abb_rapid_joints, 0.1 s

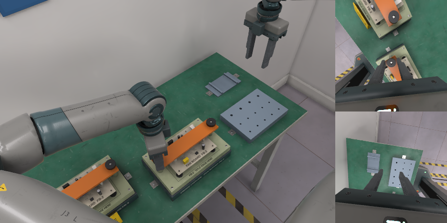R joints 107 57 -99 109 -80 92 -42, 561 -335 202, 0 0 -100, -100 -7 0, 60. L joints 111 36 -113 128 97 -72 158, 469 148 135, 1 0 -100, 95 -32 1, 43. Torso joints 659. Base. Camera 106 295 819, 56 -31 -77, -56 -83 -7
T_ROB_R: MoveAbsJ [106.9,56.5,-99.0,108.8,-79.7,91.8,-42.3], vmax, fine, tool0;
T_ROB_R: g_MoveTo 60.0;
T_ROB_L: MoveAbsJ [111.5,36.2,-112.9,127.8,97.4,-71.9,158.2], vmax, fine, tool0;
T_ROB_L: g_MoveTo 42.8;
Set_torso [659.4];
Set_base [0.0,0.0,0.0];

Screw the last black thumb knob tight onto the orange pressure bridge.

T_ROB_L: MoveAbsJ [111.3,36.2,-112.7,127.6,97.4,-72.0,154.8], vmax, fine, tool0;
Set_base [0.0,-0.1,0.0];
